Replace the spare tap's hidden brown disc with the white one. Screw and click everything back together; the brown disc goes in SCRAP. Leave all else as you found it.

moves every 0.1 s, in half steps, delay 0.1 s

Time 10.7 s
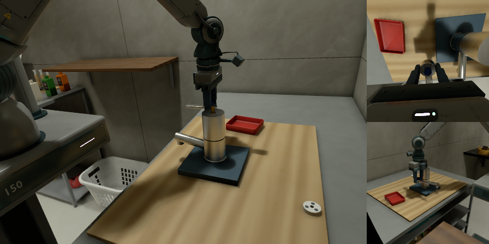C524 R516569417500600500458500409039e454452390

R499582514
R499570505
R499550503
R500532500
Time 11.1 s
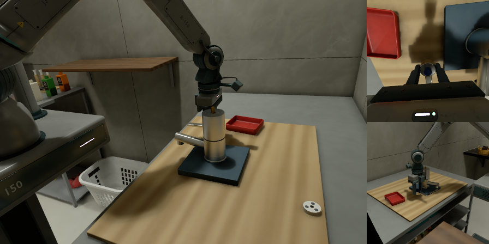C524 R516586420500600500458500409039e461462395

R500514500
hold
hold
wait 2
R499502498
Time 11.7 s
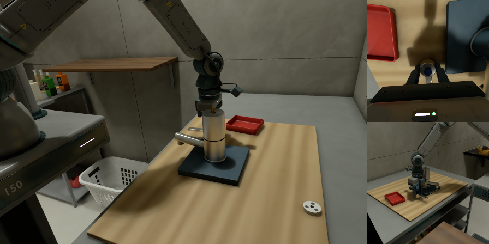C524 R516589420500600500458500409039e463465396

R500506500
R500508500
R500508500
R500508500
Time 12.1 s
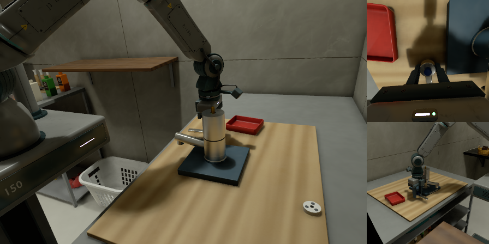C524 R516590420500600500458500409039e463465396

R500508500
R500508500
R499510498
R499510498
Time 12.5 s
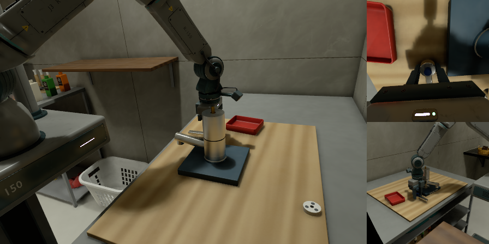C524 R516592420500600500458500409039e464467396

R499508498
R500500500
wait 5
R500500500500500500512
hold
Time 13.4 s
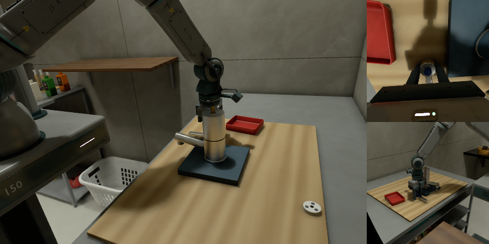C524 R516593420500600500458500409039e465467396

hold
hold
R499498498
R499486498
R500470500
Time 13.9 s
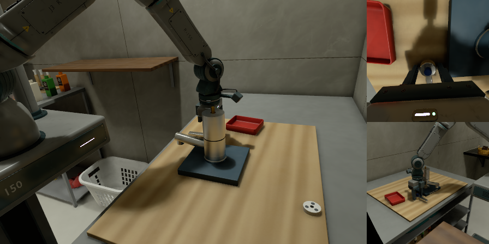C524 R516593420500600500458500409051e465467396

R500446500
R502428499
R499414491
R498406480
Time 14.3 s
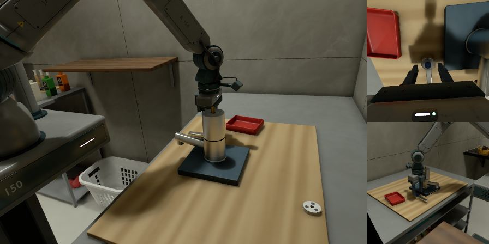C524 R516582420500600500458500409051e460461394

R497406467
R497410455498500501523
R498416445
R496422439
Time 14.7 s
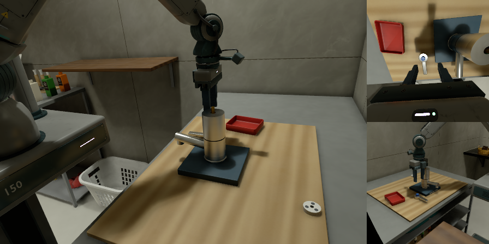C524 R516565415500600500458500409051e451449388

R496440430
R495458421
R495478421
R494492427
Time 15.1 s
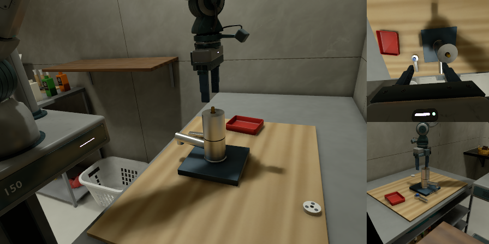C524 R515549399500600500458500409074e444442380

R497500444
R499502463
R499502482
hold
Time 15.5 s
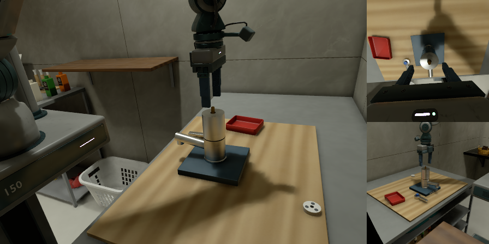C524 R514548386500600500458500409074e442440375

hold
hold
hold
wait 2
R502512499
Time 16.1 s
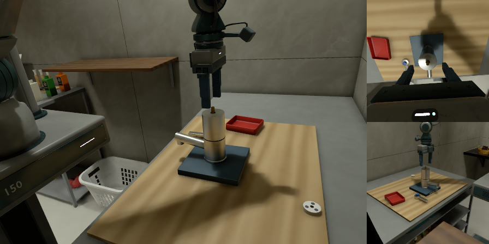C524 R514548385500600499458499409074e442440374

R502528499
R502542499
R500550500
R500548500502500499500
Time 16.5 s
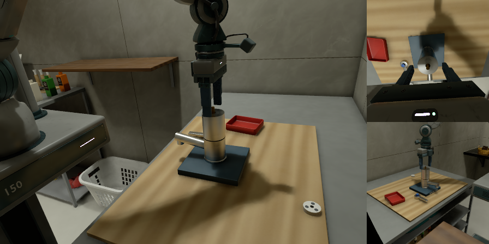C524 R514553385500600499458499409074e445442375

R500542500
R499530498
R497520499
R500508500
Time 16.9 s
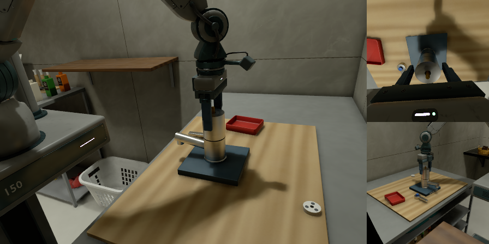C524 R514563385500600500458500409074e449445375

R500502500
hold
R500500500500500500477
hold
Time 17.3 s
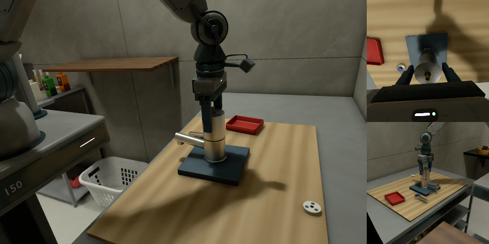C524 R514564385500600500458500409074e450446375

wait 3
R500500500500500500492
hold
hold
R500484500
R500466500
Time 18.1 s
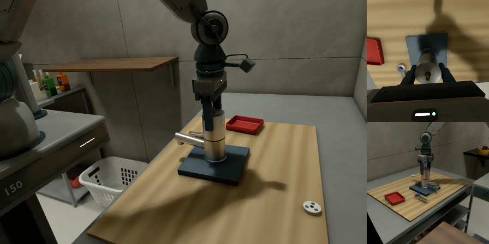C524 R514564385500600500458500409057e450446375

R500450500
R499442498
R500440500
R500442500
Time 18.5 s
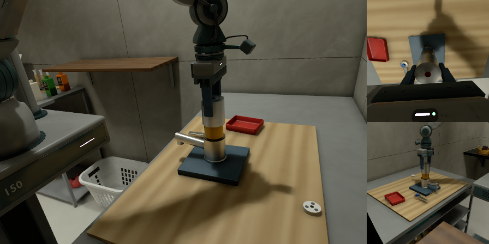C524 R514552385500600500458500409057e445442374

R500442500
R497442499
R492448495
R486460488
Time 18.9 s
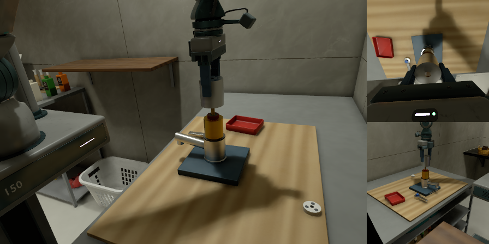C524 R514542385500600500458500409057e439438374

R465478472
R445496458
R433516449
R429536447
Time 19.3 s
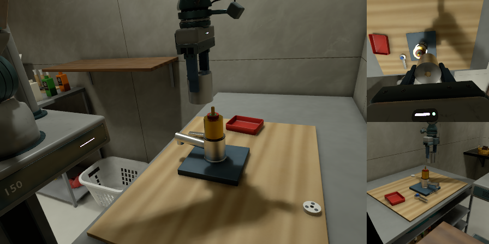C524 R507536380500600500458500409057e431433372

R434558451
R441572456
R448582459
R452586463
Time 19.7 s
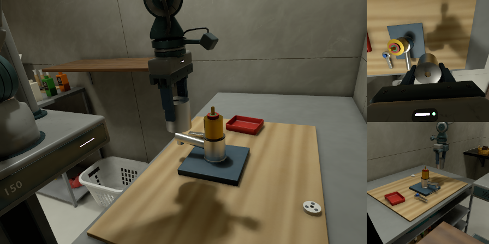C524 R491550368500600500458500409057e427431369

R458590469
R468592477
R480588486
R490578492
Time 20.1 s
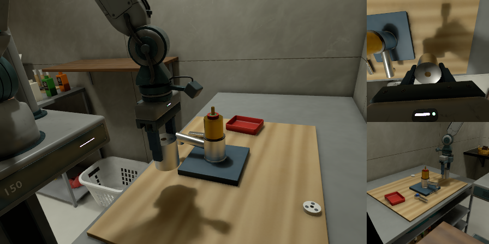C524 R483570362500600500458500409057e435436365

R496558498
R498536501
R500516500
hold
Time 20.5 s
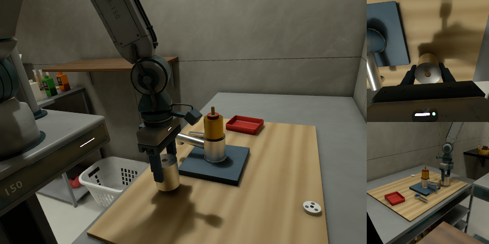C524 R482581362500600500458500409057e445443364

hold
hold
R500508500
R500518500
R500520500
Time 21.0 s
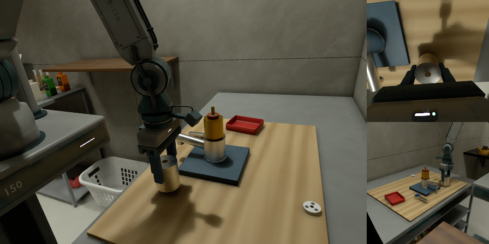C524 R482582362500600500458500409057e446443364

R498518501
hold
R500502500
hold
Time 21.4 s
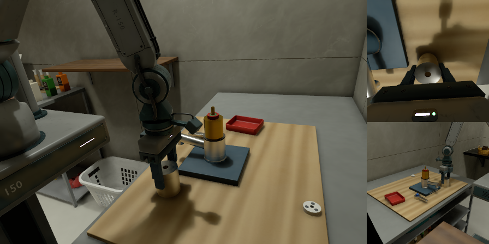C524 R482586362500600500458500409057e449446364

hold
R500502500500500500511
hold
hold
hold
